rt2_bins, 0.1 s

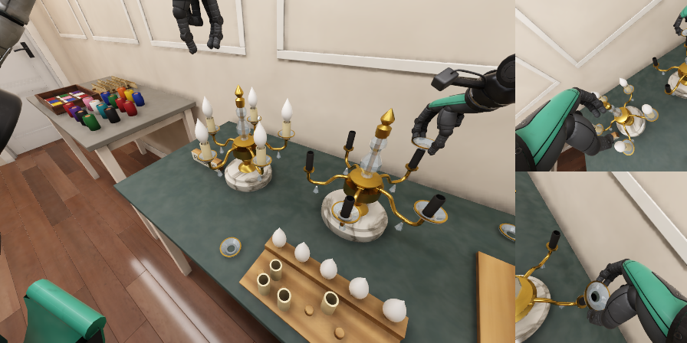R 703 -164 231, -1 2 -100, 97 26 0, 50, tips 15 13 125, 24 78 125, 6 79 125, -10 43 56, -22 42 51. L 544 321 463, -1 0 -100, -98 21 1, 40, tips 15 -19 124, 24 -74 126, 6 -75 126, -10 -40 66, -21 -39 59. Base. Head 23 32. Camera 149 35 522, 69 33 -64, 38 -92 -6

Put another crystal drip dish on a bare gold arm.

0 128 128 124 128 128 128 161 128 128 128 128 128 128 128 128 128 128 128 128 128 128 128 128 128 128 128 128 128 149 128 128 128 128 128 128 128 128 128 128 128 128 128 128 128 128 128 128 128 128
